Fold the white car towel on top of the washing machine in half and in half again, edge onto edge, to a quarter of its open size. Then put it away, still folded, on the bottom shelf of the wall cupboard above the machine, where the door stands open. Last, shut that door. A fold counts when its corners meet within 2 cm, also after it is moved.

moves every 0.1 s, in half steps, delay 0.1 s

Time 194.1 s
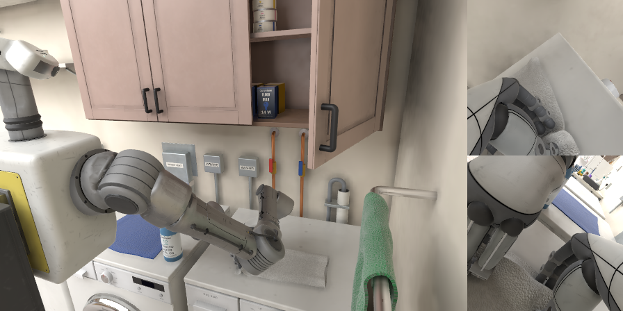C519 R509683499496600502405495532033t513516634i525565635m507565635r489562632e511622411 L501683471505600500403505522019t516468634i525433637m507432636r489435631e394600492

Ri500495500m500496500r500494500 L488510501t501496500m500506499r500505500
Ri500495500m500496500r500495500 Li499501499m500506500r500506500
Ri500494500m500496500r500495500 Lt501496500m500501499r500506499
Ri500494500m500496501r500495499 Lt501495500i499501500r500507499
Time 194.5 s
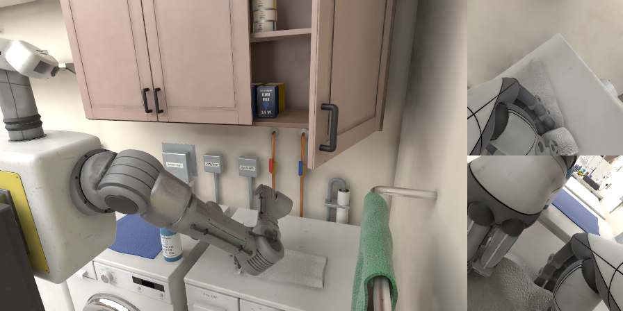C519 R508683499496600502405495532027t513516634i525560636m507559635r489556632e511622411 L500683472506600499403506523016t516466634i525433636m507434637r489439632e393601493

Ri500493500m500496501 Lt500496499i500504499m500504498r500502499
Ri500493498m500495500 Lt501488496i499509497m499507498
R498508498m500494500 Lt502481493i498513495m499510497
R498506498t502516499i498495498m500498499 L496508498t502479492i498514495r500504498
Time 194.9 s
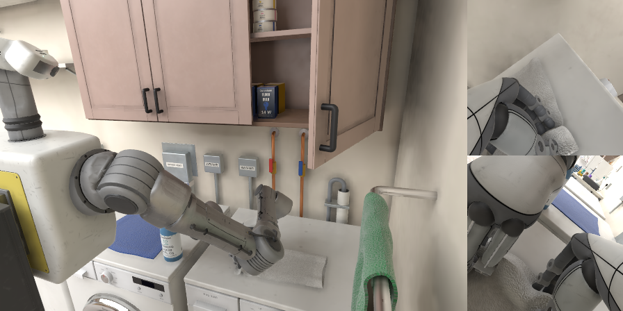C519 R508683499495600502405495532021t513516634i525552635m507554635r489552631e511622411 L500683472506600499403506523014t516464634i525434636m507435636r489440632e393601493

R498504498t503525496i498494497m500497498 L496506498t502479493
Rt503532493i497491496m499496497 L496504498t502480493r500505498
Rt503528493m499494498 Lt502480493r500504498
Rt503526493 Lt502480493m500508497
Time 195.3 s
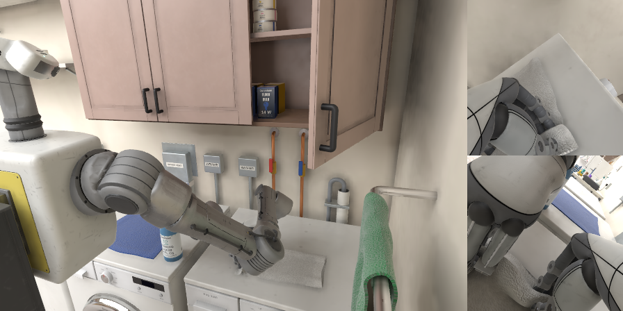C519 R508683499495600502405495532007t514525634i524548633m506550633r489551631e511622411 L500683472505600499403505523010t516463634i525437634m506436636r489441632e393601493

R498504498500500502500t503525494 Lt502480493
Rt503526493 Lt502480493
Rt503526493 Lt502480493r500503499
R496502498t503526493 L494504499t502480493
R492488501t503526493 L492488499t502480493m499508497
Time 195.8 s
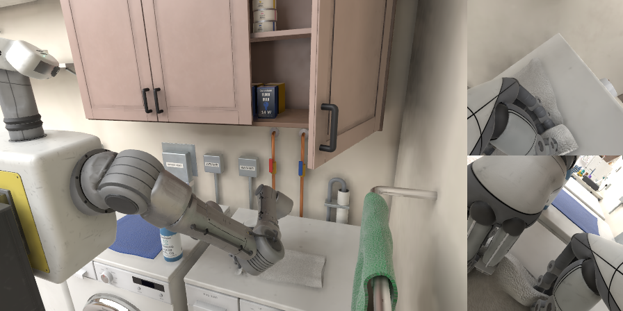C519 R508683499495600502405495532006t515527634i524549634m506549634r489551631e511622411 L500683472505600499403505523010t516463634i525438634m507436636r489441631e393601493

R488468501t503526493m500495498 L488468501t502480493
R482444504t503525493 L480444504t502480493
R474426504t503525493 L470428505t502480493m500508497
R461424508t503525493 L458426506t502481493
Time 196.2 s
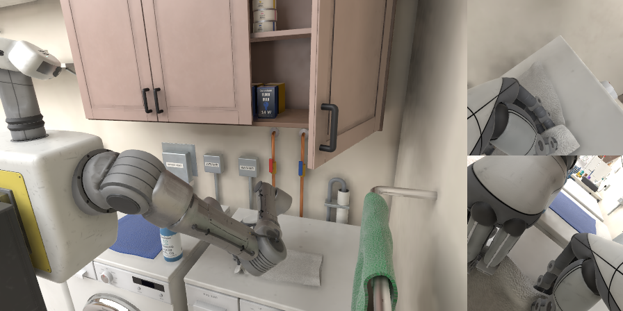C519 R506678499495600502405494532005t515528634i524549634m506550635r489551631e512621410 L498678472505600499403505522008t517462634i525438634m506438636r489441632e390598497

R451432511t503525493 L449432509t502480493i499510497
R441442516t503525493 L441442514500500500500t502480493
R433450518t503525493 L433452516t502480493
R430456521t503525493 L429458519t502480492m500508496e442468542
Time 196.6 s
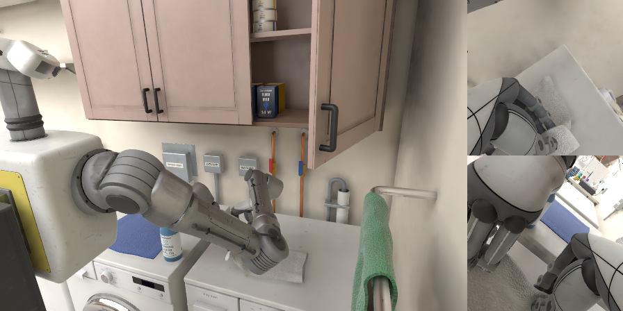C519 R497664502495600502406494532005t515529634i524549634m506551635r489551631e513620410 L489664475506600500403506522007t517462634i525438635m506438636r489441632e380592507

R430460521t503525493 L429460519t502479492i498510496e445468537
R441466516t503525492 L441468514t502479492e455468530
R457474508t503525492 L457476508t502479493e466478521
R476484504t503525492 L476486504t502479493
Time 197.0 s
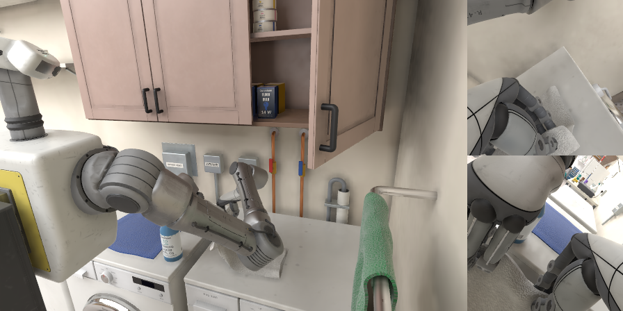C519 R484656506495600502406494532005t515529635i524550634m506551635r489551631e510621414 L476656478506600500403506522007t517462634i525439635m507438636r489440632e368587515

R490494501t503525492 Lt502479493
Rt503525492 Lt502479492i498511496
Rt503525492 Lt502479492m499509496
Rt503525492 L496498498t502479492
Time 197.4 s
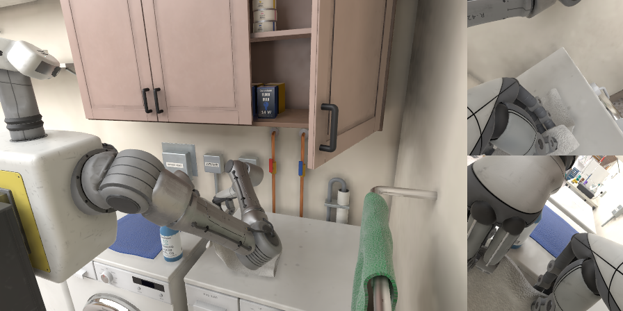C519 R481654506494600502406494532005t515529635i524550634m506551635r489551631e510621415 L473655479505600499403505523007t517461634i525438635m507438636r489441632e365585516

Rt503525492 Lt502479492
Rt503525492 Lt502479492
Rt503525492 Lt502479492
R504502502t503525492 L504502500t502479492
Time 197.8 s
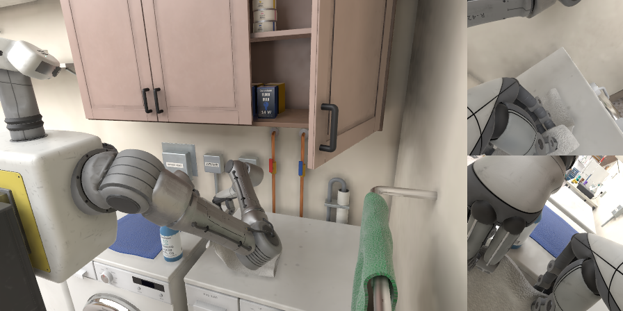C519 R481654506494600502406494532005t515529635i524550634m506551635r489551631e510621415 L473655479505600499403505523007t517461634i525438635m507438636r489441632e365585516

R518510504t503525492 L520510504t502479492
R539518508t503525492 L539520508t502479492
R557528509t503525492 L559528508t502479492
R569536503t503525492 L569536503500498500500t502479492
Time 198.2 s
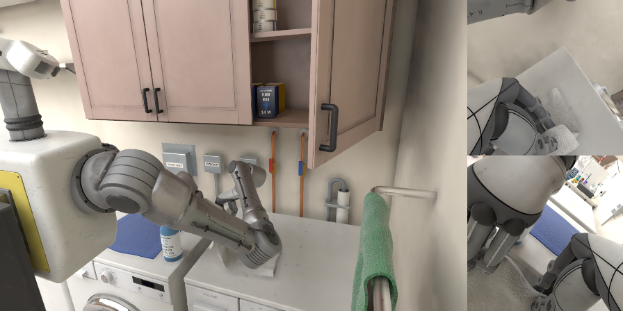C519 R484656507494600502406494532005t515529635i524550634m506551635r489551631e510620416 L476656480505600499403505523007t517461634i525438635m507438636r489441632e369586515

R572542493500498500500t503525492 L574540493t502479492
R567542484t503525492 L569540485502498498500t502479492
R556540480t503525492 L558538480t502479492
R544538482t503525492 L544538482t502479492
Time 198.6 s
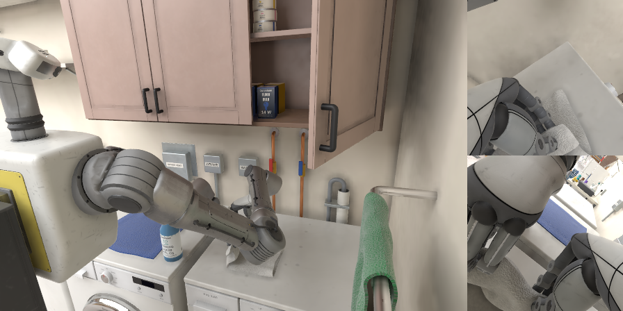C519 R500665507493600502405493531005t515529635i524550634m506551635r489551631e512618416 L492665480505600499403505522007t517461634i525438635m507438636r489441632e383589507

R535536487t503525492 L537536484t502479492
R529536489t503525492 L529536487t502479492
R525534490t503525492 L525534488t502479492e537512462
R519528490t503525492 L519528490t502479492
